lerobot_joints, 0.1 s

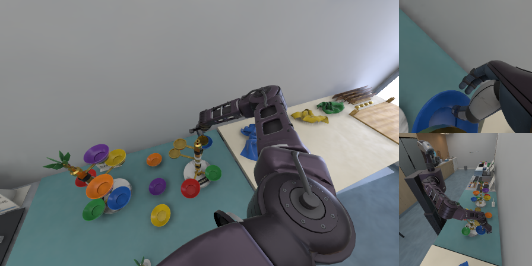R joints 83 55 -123 85 58 -40 68, 506 -340 157, -23 0 -97, 94 -27 -22, 28, tips 13 19 104, 20 60 105, 5 60 105, -8 35 53, -18 33 47. Torso joints 784. Base. Head -36 49. Camera 114 -48 761, 53 -38 -76, -58 -81 0
{"j1.pos": 83.4, "j2.pos": 55.5, "j3.pos": -123.3, "j4.pos": 84.8, "j5.pos": 58.0, "j6.pos": -40.4, "j7.pos": 67.5, "grip.pos": 35, "thumb_x.pos": 12.9, "thumb_y.pos": 19.1, "thumb_z.pos": 104.1, "index_x.pos": 20.3, "index_y.pos": 59.9, "index_z.pos": 105.3, "middle_x.pos": 5.2, "middle_y.pos": 59.6, "middle_z.pos": 105.3, "ring_x.pos": -8.3, "ring_y.pos": 34.9, "ring_z.pos": 52.9, "little_x.pos": -18.5, "little_y.pos": 33.4, "little_z.pos": 46.9, "t1.pos": 783.8, "forward.pos": 0.0, "left.pos": 0.0, "turn_left.pos": 0.0, "pan.pos": -35.5, "tilt.pos": 49.3}

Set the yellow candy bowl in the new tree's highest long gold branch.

{"j1.pos": 83.4, "j2.pos": 55.5, "j3.pos": -123.3, "j4.pos": 84.8, "j5.pos": 58.0, "j6.pos": -40.5, "j7.pos": 67.5, "grip.pos": 35, "thumb_x.pos": 12.9, "thumb_y.pos": 18.4, "thumb_z.pos": 104.0, "index_x.pos": 20.3, "index_y.pos": 60.0, "index_z.pos": 105.3, "middle_x.pos": 5.2, "middle_y.pos": 59.7, "middle_z.pos": 105.3, "ring_x.pos": -8.3, "ring_y.pos": 34.9, "ring_z.pos": 54.9, "little_x.pos": -18.4, "little_y.pos": 33.3, "little_z.pos": 48.4, "t1.pos": 783.8, "forward.pos": 0.1, "left.pos": 0.0, "turn_left.pos": 0.0, "pan.pos": -35.4, "tilt.pos": 49.3}
